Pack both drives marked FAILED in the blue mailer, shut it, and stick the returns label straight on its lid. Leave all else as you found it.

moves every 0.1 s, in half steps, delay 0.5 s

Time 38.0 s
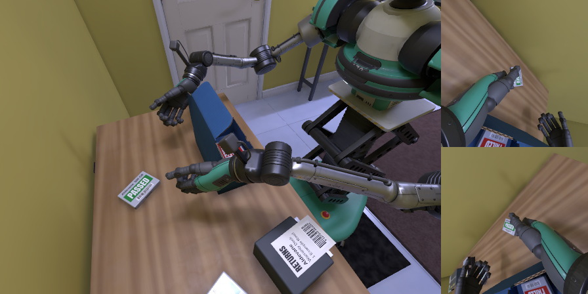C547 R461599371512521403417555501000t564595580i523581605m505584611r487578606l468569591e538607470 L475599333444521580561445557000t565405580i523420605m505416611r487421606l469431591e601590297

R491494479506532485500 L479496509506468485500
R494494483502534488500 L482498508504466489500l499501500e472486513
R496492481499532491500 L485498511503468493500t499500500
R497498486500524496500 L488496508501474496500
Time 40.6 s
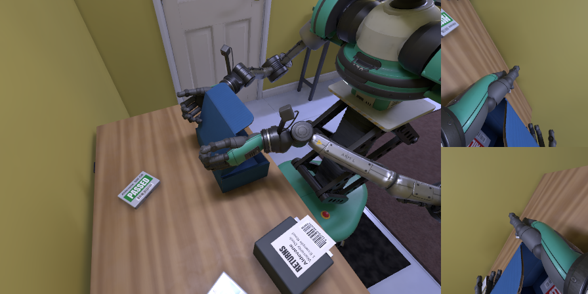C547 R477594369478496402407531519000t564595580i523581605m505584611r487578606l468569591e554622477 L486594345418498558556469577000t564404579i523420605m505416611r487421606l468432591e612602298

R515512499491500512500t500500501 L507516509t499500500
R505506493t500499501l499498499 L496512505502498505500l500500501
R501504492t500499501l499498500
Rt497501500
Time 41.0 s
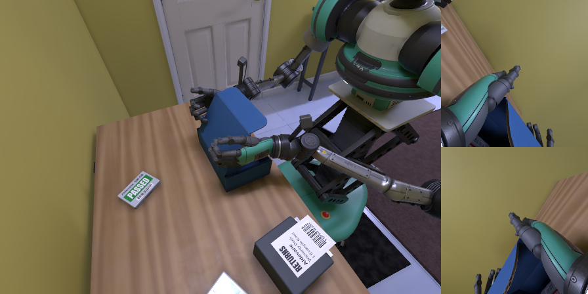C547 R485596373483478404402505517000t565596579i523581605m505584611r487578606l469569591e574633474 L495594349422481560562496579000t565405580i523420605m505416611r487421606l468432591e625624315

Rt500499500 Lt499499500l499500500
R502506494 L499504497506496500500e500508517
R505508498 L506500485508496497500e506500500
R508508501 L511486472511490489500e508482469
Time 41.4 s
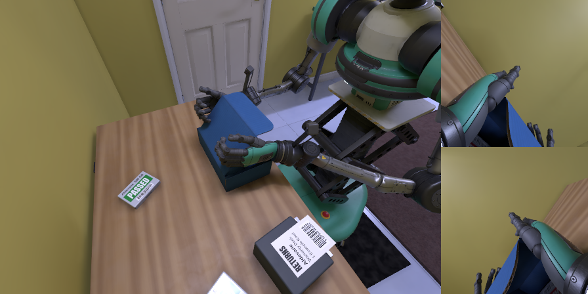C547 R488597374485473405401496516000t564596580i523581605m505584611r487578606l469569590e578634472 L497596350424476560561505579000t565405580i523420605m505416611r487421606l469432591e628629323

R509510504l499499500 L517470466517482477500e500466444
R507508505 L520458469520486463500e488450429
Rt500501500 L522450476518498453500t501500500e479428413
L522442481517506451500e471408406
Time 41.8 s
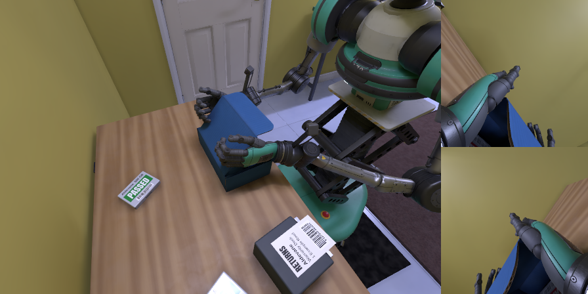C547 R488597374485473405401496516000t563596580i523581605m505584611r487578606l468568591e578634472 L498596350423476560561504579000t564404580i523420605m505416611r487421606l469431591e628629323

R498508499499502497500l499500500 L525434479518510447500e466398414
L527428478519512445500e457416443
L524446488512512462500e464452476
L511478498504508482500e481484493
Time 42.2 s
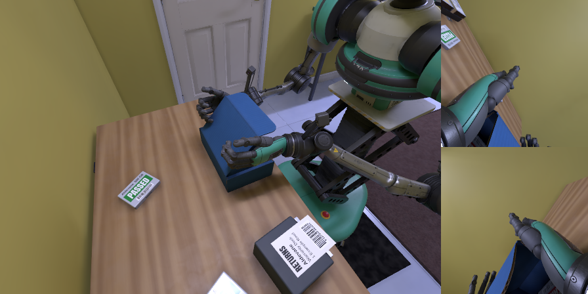C547 R490597375486472405401496516000t564595580i523581605m505584611r487578606l469568591e580634472 L501590343415483550553486584000t564404580i523420605m505416611r487421606l468432591e629623313

Rl499500499
hold
hold
hold
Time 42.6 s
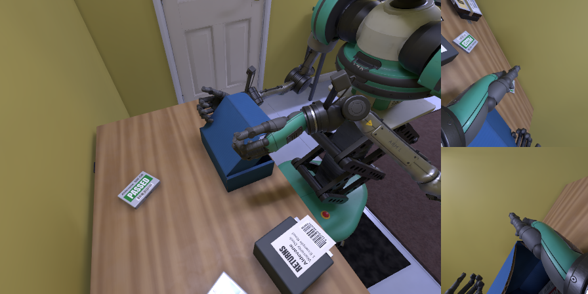C547 R490597375485471405401497516000t564596580i523581605m505584611r487578606l469568592e581635472 L507575339418511556546454576000t565404580i523420605m505416611r487421606l468432591e621603296

Rl498500500
L499502497
hold
hold
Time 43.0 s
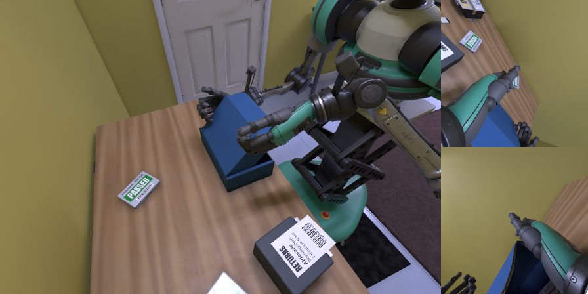C547 R490597375485471405401497516000t564596580i523581605m505584611r487578606l468569591e581635472 L508574339420514558546451574000t565404580i523420605m505416611r487421606l468432591e620602296

Rl499499499
Lt504505502i499499503m500499500
Lt512528518i499492513m500496504r500498503l500499501
Rl499499500 Lt502559536i498482518m500492508r500491510l501493508
Lt470584541i498481514m499485511r501481514l503478514
Lt443581526i499483505m499486509r501476511l503468509
Lt453549510i499494501r501485505l502470499
Lt470526498i500498500m500494502l502487497
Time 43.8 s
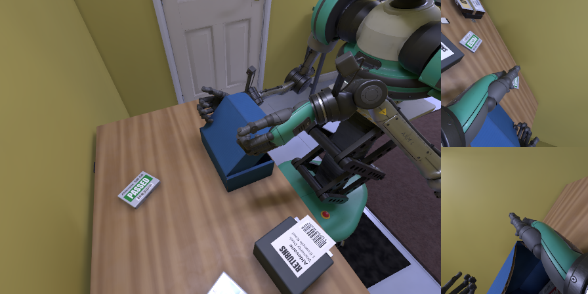C547 R490597375485471405401497516000t564596580i523581605m505584611r487578606l468569591e581635472 L507574339420514558546451574000t567406581i523419607m505416611r487421606l468432591e620602296

Lt490510497m500496501r500497500
Lt494506498l501501501
hold
hold
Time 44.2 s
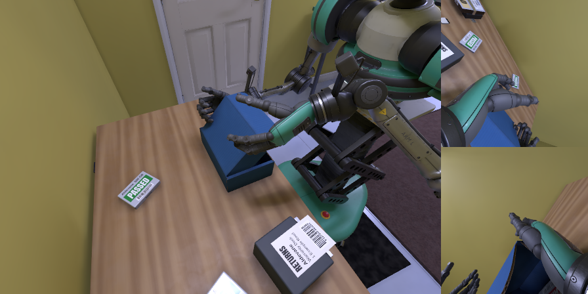C547 R490597375485471405401497516000t564596580i523581605m505584611r487578606l468568591e581635472 L507574339420514558546451574072t546486625i521396624m504401623r487402620l470409605e620602296

hold
L499504519481510495500t500497501i500507501m500504500r500505500l500503502
L498504540461520490500t500491501i500513501m500509500r500510500l500507504
L497504552454522487500t500489501i500515501m500512500r500513500l501509505
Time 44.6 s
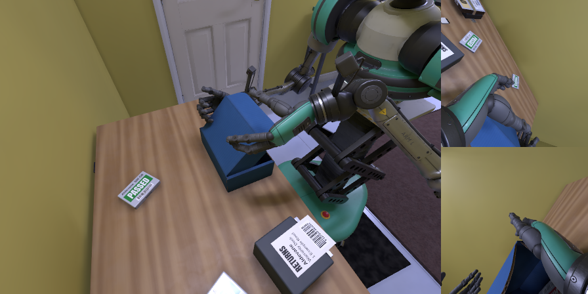C547 R490597375485471405401497516000t564596580i523581605m505584611r487578606l468568591e581635472 L507574339420514558546451574096t516512623i521394624m504394625r487393621l472395602e620602296

L498504555454522487500t500489500i500512500m500512500r500513500l501509504
L498502557453524489500t500488500i500512500m500512500r500513500l501510504
L497502559453524489500t500487500i500512500m500512500r500513500l500508502
L498500561454522487500t500487500i500505500m500512500r500511500l500508501e434458516
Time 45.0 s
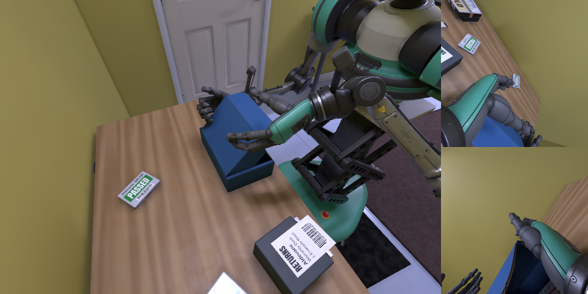C547 R490597375485471405401496516000t564596580i523581605m505584611r487578606l468568591e581635472 L507574341423521560548457577096t515511623i521399625m504396625r487396621l472397603e619601296

L498500561454522487500t500495500i500504500m500505500r500505500
L498502561454524487500t500496500m500505500r500503500l500505500
R500510500 L497504559454522487500t500501500i500501500m500501500l500505500
L498504557453522489500t500493500i500504500m500503500
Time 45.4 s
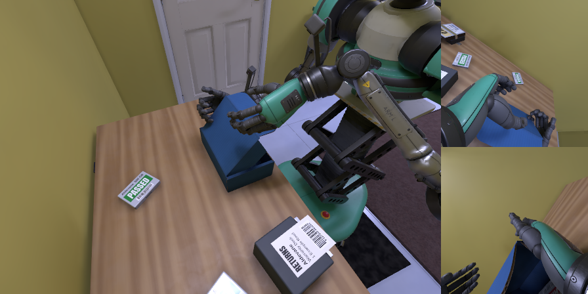C547 R490597375485471405401497516000t564596580i523581605m505584611r487578606l468568591e581635472 L507576355438552559560483578062t515494624i521418625m504414625r487415621l473411609e605594297

L497506554453524489500t500499500i500501500m500501500
L498508551454524487500t500495500i500503500m500502500
L498512544454522487500t500501500i500499500m501500500e454450536
L498516538453522489500m500499500e462452533
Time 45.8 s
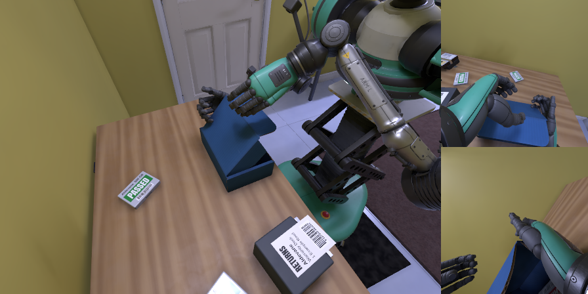C547 R490597375485471405401496516000t564596580i523581605m505584611r487578606l468568591e581635472 L507577368454576545572502570050t515487624i521422625m504421625r488421621l473418609e591585303

L499518532453522489500t500501500m500499500e468458533
L497522525456522487500i500499500
L497524518457522488500
L499518508473514492500
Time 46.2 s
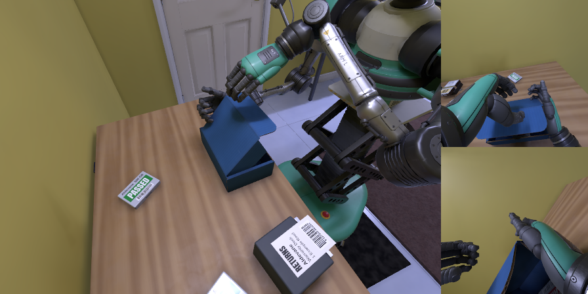C547 R490597375485471405401496516000t564596580i523581605m505584611r487578606l468568591e581635472 L507578377466590525582516555045t515483624i521424625m504423625r488422621l473420609e582579309

hold
hold
hold
L502488501501500503500
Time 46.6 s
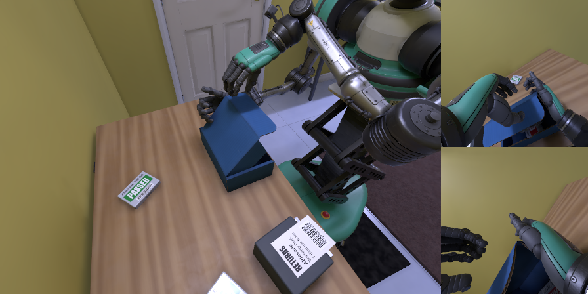C547 R490597375485471405401496516000t564596580i523581605m505584611r487578606l468568591e581635472 L507583382476597497591523534047t515484624i521423625m504422625r488422621l473420609e575570316

L503480499
L503496499
Rl498499500 L501522498
L500536500499500502500
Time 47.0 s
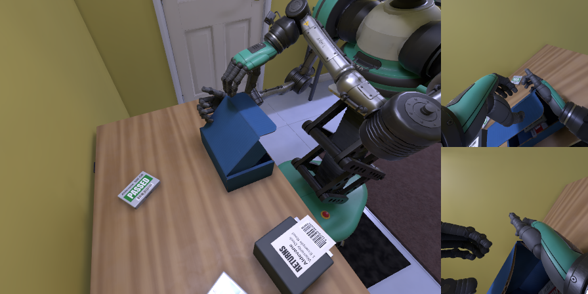C547 R490597375485471405401496516000t564596580i523581605m505584611r487578606l468568591e581635472 L507584382478597490593524528047t515484624i521422625m504422625r488422621l473420609e574568318

L502538501498500506500
Rl497500499 L504536501498500506500
Rl497500499 L506532502498500506500
L507528503498500506500e504504495
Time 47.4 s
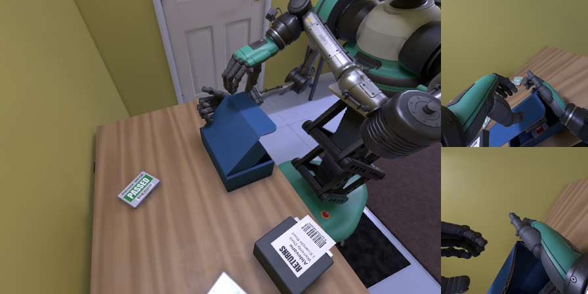C547 R490597375485471405401496516000t564596580i523581605m505584611r487578606l468568591e581635472 L508582382477597491593524528047t515484624i521422625m504422625r488422621l473420609e574567318

L507528503498500506500e504502495
L507526503498500506500
R496508499502502494500l498499500 L507526503499500504500
R489500496513510483500 L504520501499500504500
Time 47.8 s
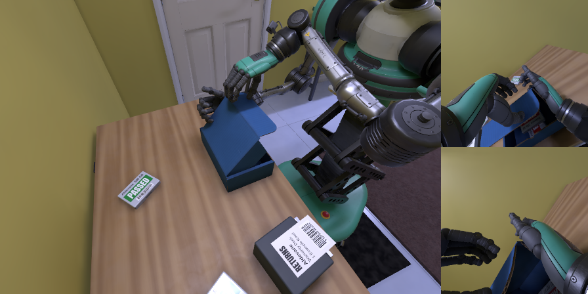C547 R490597375485471405401496516000t564596580i523581605m505584611r487578606l467568591e581635472 L508590382474596490592528528047t515484624i521422625m504422625r488422621l473420609e575571317

R483494494524516471500 L502516501499500504500
R478498492528514466500 L502512501499500504500
R470506489527504463500 L502512501499500504500
R456518486522490459500 L500512500499500504500
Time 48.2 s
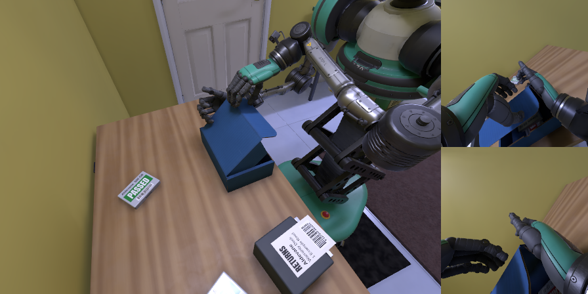C547 R490597375485472405401497517000t564596580i523581605m505584611r487578606l466568591e581635472 L510595383470595488591532527046t515484624i521422625m504422625r488422621l473420609e576573316

R442530483518480458500l501501501 L500512500499500504500t500501500
R439536486516476457500l502501501 L500512500497500503500
R443536487516474459500l503501500 L500512500497500503500
R460540487514464469500 L501512498499500504500
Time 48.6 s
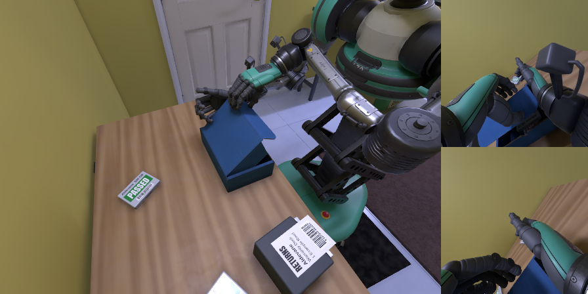C547 R485597373474495404404516525000t564596580i523581605m505584611r487578606l464567591e568630476 L510597383467594487590535527046t515484624i521422625m504422625r488422621l473420609e576575316

R476546489512456479500l502500500 L501512498499500504500
R486546492510454485500l501500500 L500512500499500504500i500501500
R494540493509456486500 L500512500499500504500t499500501
R506530496505468491500 L500512500499500504500
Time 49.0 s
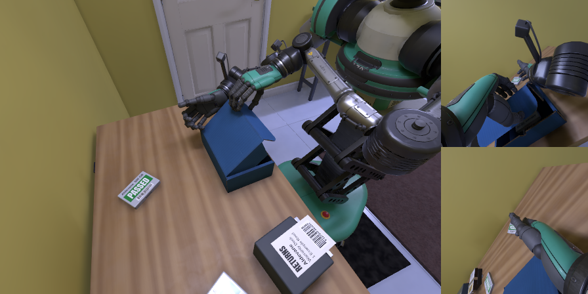C547 R475604369489510401409540514000t564596580i523581605m505584611r487578606l466568591e552619480 L510599383465593486589538526047t515484624i521422625m504422625r488422621l473420609e576575316

R513520499501480498500 L500512500499500504500
R518514503500488500500 L502514501498500506500
R519510505500490500500 L500514500498500506500
R511508504 L495520496493500512500t500499499
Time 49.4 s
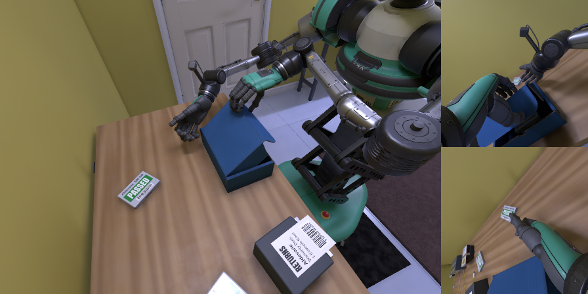C547 R473613367523518404416553490000t564596580i523581605m505584611r487578606l468569591e540606480 L510600383463591485588540526048t515485624i521422625m504422625r488422621l473420609e577576315

L488526493490500520500t500498499
L484528492490500520500e501502498
L482528491493500519500e500502500
L484526492495500513500t500498500
